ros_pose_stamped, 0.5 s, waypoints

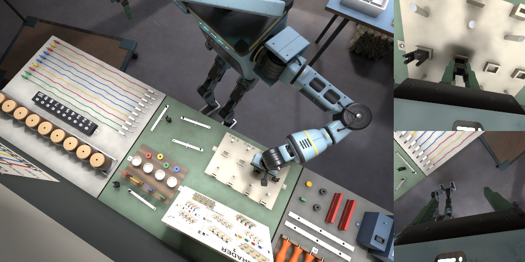R 362 -337 381, 0 0 -100, 0 -100 0, 110. L 309 516 43, 4 3 -100, 34 -94 -1, 24. Base. Camera 627 446 1107, -20 -23 -95, -76 66 0
right_pose: {position: {x: 0.3618, y: -0.3375, z: 0.3814}, orientation: {x: -1.000, y: 0.000, z: -0.001, w: 0.001}}
right_gripper: {position: 0.1100}
left_pose: {position: {x: 0.3088, y: 0.5159, z: 0.0426}, orientation: {x: -0.985, y: -0.173, z: -0.023, w: 0.010}}
left_gripper: {position: 0.0237}
base: {forward: 0.0000, left: 0.0000, turn_left: 0.000}

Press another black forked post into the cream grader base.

right_pose: {position: {x: 0.3615, y: -0.3374, z: 0.3808}, orientation: {x: -1.000, y: 0.000, z: -0.001, w: 0.001}}
left_pose: {position: {x: 0.2824, y: 0.5076, z: 0.0372}, orientation: {x: -0.980, y: -0.171, z: -0.102, w: 0.023}}
left_gripper: {position: 0.0005}
